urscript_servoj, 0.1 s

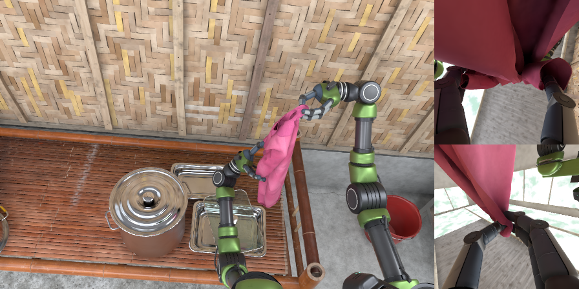R joints -10 84 54 86 -87 -132, 601 95 940, -71 71 0, -71 -71 0, 0, tips 0 -4 145, 12 3 145, -12 4 148. L joints 7 30 76 142 -64 -166, 617 163 658, -39 -52 76, 92 -18 35, 126, tips 0 75 145, 12 -74 147, -12 -74 147. Torso joints 448. Camera -176 384 1783, 60 -3 -80, 4 -100 7
servoj([-0.1698, 1.4747, 0.9411, 1.5082, -1.5156, -2.2990]) # right
rq_move(255) # right
set_thumb([0.000, -0.004, 0.145]) # right
set_index([0.012, 0.003, 0.145]) # right
set_middle([-0.012, 0.004, 0.148]) # right
servoj([0.1250, 0.5255, 1.3351, 2.4852, -1.1097, -2.8982]) # left
rq_move(0) # left
set_thumb([0.000, 0.075, 0.145]) # left
set_index([0.012, -0.074, 0.147]) # left
set_middle([-0.012, -0.074, 0.147]) # left
set_torso([0.448])

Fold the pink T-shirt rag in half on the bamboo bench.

servoj([-0.1679, 1.4591, 0.9784, 1.4926, -1.5043, -2.2759]) # right
rq_move(254) # right
set_thumb([0.000, 0.026, 0.126]) # right
set_index([0.012, -0.018, 0.134]) # right
set_middle([-0.012, -0.021, 0.133]) # right
servoj([0.1272, 0.5323, 1.3250, 2.4867, -1.1181, -2.9021]) # left
set_thumb([0.000, 0.073, 0.145]) # left
set_index([0.012, -0.071, 0.147]) # left
set_middle([-0.012, -0.071, 0.147]) # left
